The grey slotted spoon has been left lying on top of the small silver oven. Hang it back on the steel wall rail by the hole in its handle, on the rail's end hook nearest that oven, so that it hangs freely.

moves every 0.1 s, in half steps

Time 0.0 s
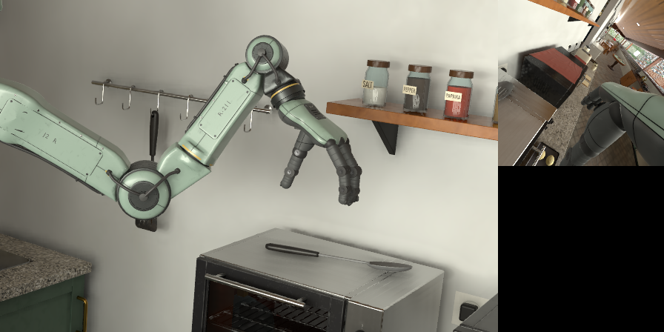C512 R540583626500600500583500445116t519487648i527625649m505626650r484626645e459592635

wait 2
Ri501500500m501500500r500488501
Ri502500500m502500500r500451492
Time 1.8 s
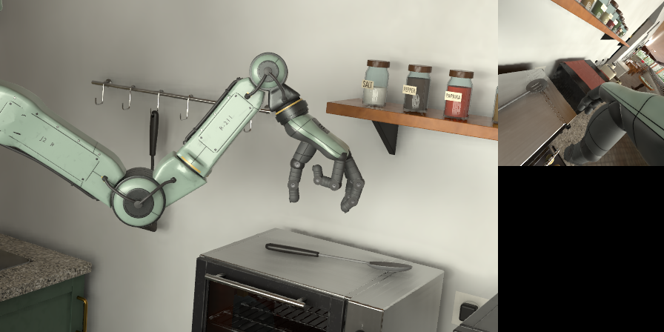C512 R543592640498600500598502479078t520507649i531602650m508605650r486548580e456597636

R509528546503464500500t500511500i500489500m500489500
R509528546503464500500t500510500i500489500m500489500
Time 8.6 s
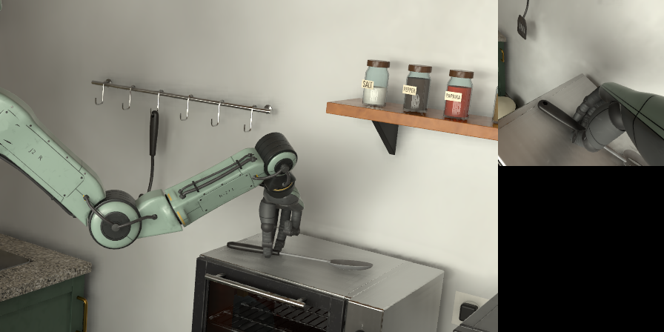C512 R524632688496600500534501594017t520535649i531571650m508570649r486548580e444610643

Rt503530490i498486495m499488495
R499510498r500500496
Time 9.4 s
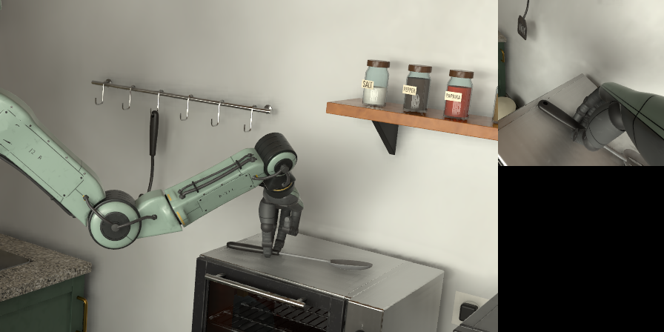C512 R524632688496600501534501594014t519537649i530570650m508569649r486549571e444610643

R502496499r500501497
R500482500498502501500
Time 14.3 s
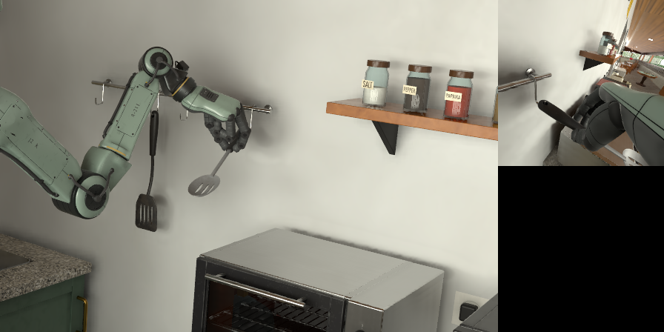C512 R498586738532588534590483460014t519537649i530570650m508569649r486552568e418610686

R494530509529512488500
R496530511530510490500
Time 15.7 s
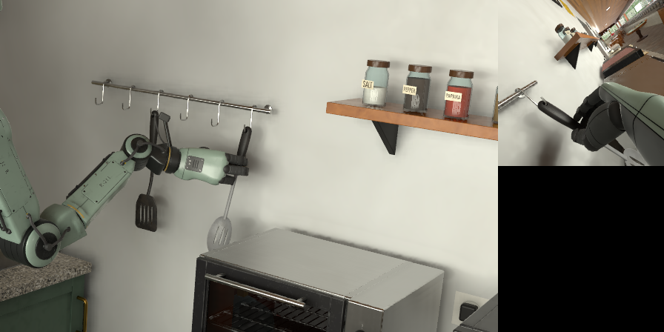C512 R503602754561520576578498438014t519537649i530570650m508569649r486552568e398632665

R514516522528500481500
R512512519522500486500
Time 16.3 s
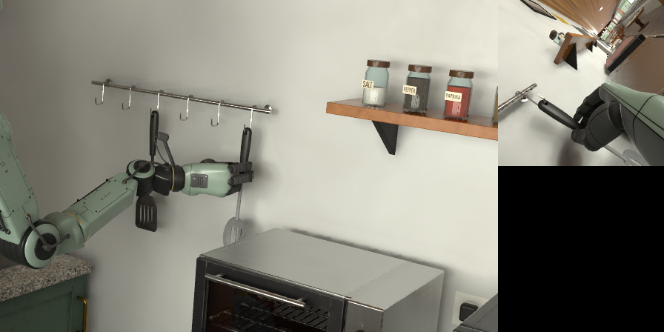C512 R505604758562499578578500438014t519537649i530570650m508569649r486552568e398632666

hold
Rt502521493i499489496m499492496
Rt501507498i500496499m500497499
R499500498t500499500i500501500m500501500
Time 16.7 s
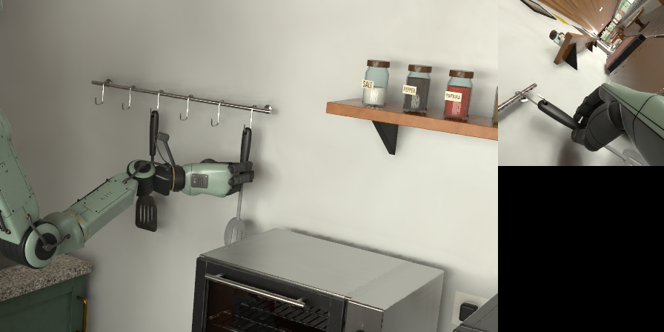C512 R505604758562499578578500438015t519537649i531571650m508570649r486552568e398632666

hold
Ri499501500m500501500
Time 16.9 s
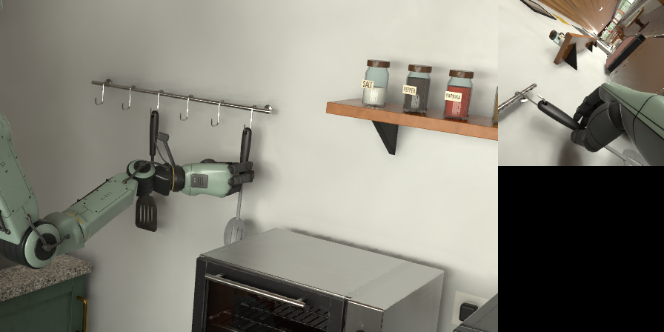C512 R505604758562499578578500438018t519535649i530572651m509571650r486552568e398632665

R500500500t500500499i499501500m500501500
Rt500498500i500503500m500503500
Rt500494500i500509500m500509500r500498503
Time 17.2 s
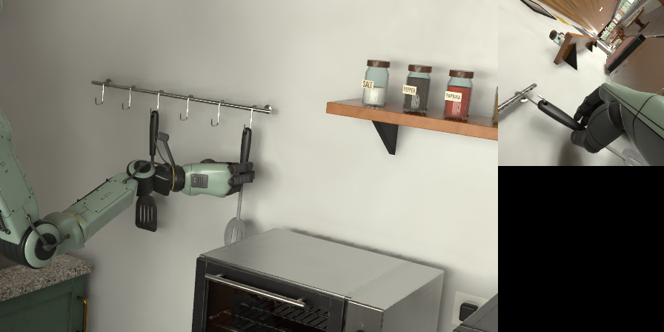C512 R505604758562499578578500438021t519534648i530574651m509573650r486552568e398632666

Rt500494500m500509500r500497507
Rt500497500m500506500r500497508
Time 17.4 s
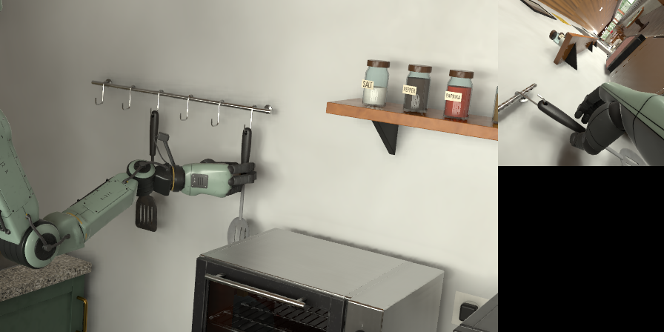C512 R505604758562499578578500438032t519530649i530580651m509580650r486550572e398632666

Rt500501500i501501499r500498508
hold
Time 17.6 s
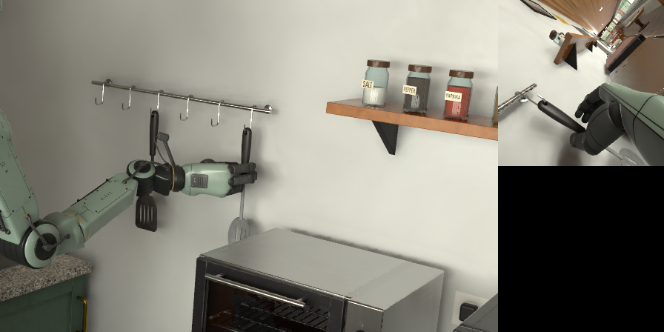C512 R505604758562499578578500438032t519530649i530581650m509581650r486548577e398632666

R498500497t501500500i501501499m500502500r500500503
R488500484t500496500i500505500m500505500r500500502
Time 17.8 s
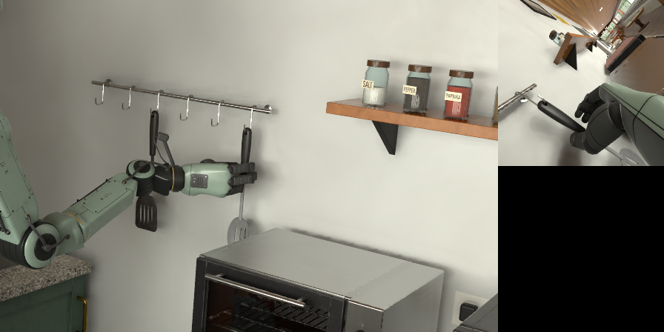C512 R505604757562499578578500438032t520531649i531581649m509581650r486548579e397632665

R478500467t500492500i500509500m500509500
R464498445t500490500i500511500m500511500
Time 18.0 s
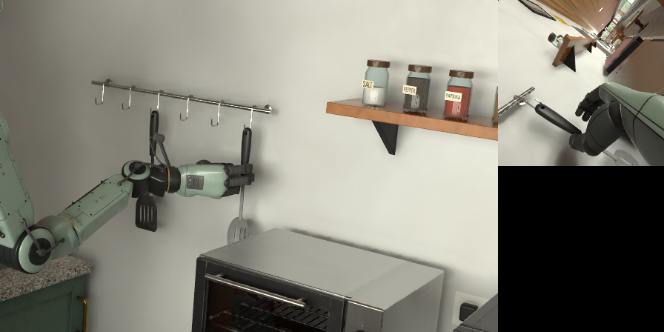C512 R502604753562500578578500438043t519526649i531587650m509587650r486548580e395634662

R453498430t500489500i500511500m500511500
R449498426t500488500i500511500m500511500
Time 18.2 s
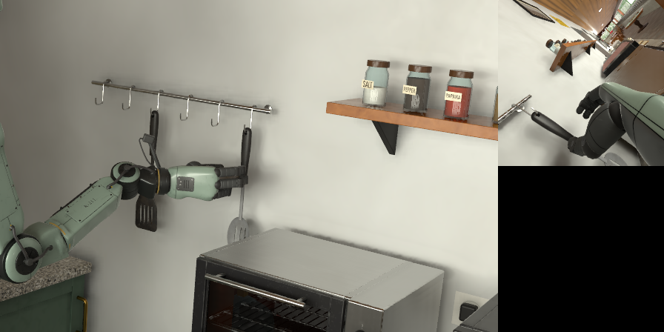C512 R496604745562500578578500438056t519519649i531594650m509594650r486548580e391637656

R453500428502500499500t500491500i500508500m500508500
R465500446t500494500
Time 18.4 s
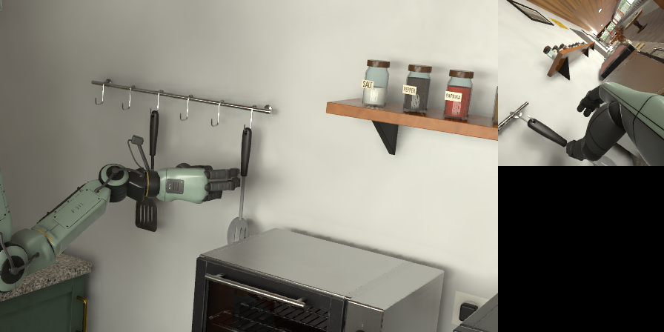C512 R491604737562499578578500438068t519513649i531599650m509599650r486548580e386639649

R478500467
R491500484
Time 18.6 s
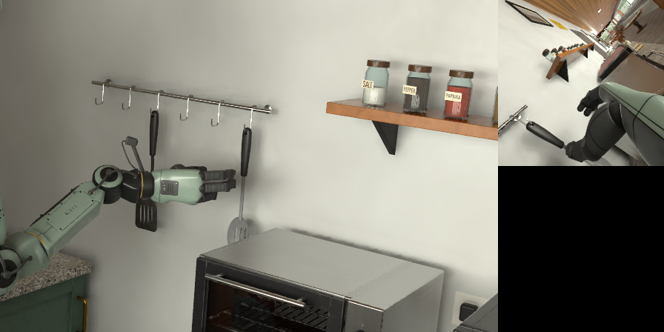C512 R489604734562499578578500438070t519512649i531600650m509600650r486548580e383640645

hold
R500500500
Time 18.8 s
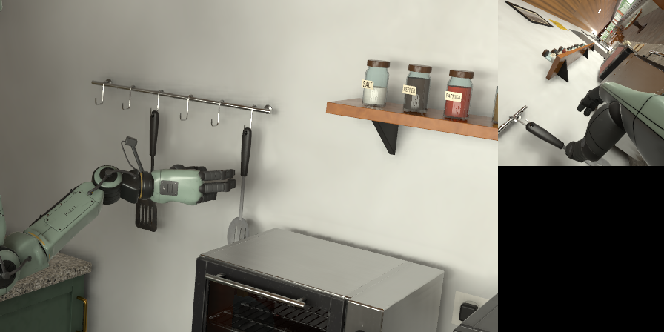C512 R489604734562499578578500438070t519512649i531600650m509600650r486548580e383640644

hold
hold
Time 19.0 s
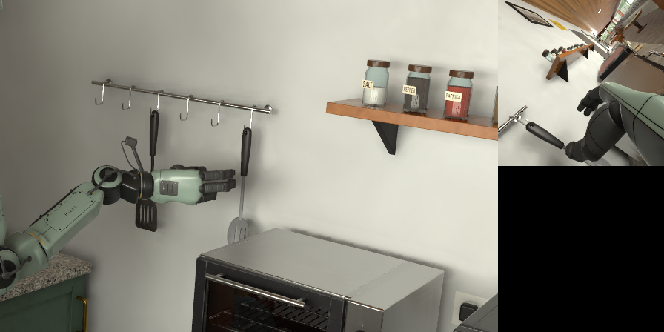C512 R489604734562499578578500438070t519512649i531600650m509600650r486548580e383640644

hold
hold
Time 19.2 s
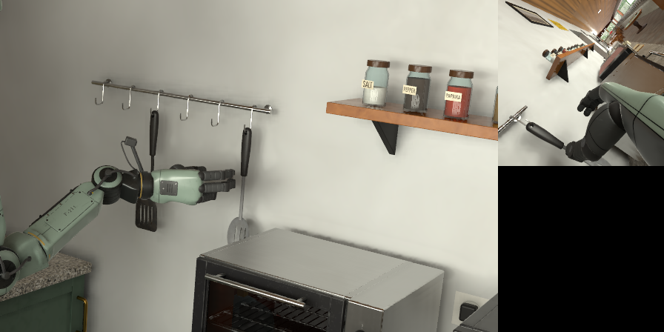C512 R489604734562499578578500438070t519512649i531600650m509600650r486548580e383640644

hold
hold
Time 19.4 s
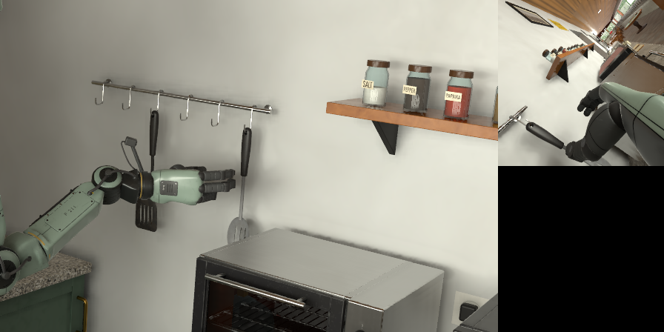C512 R489604734562499578578500438070t519512649i531600650m509600650r486548580e383640644

done
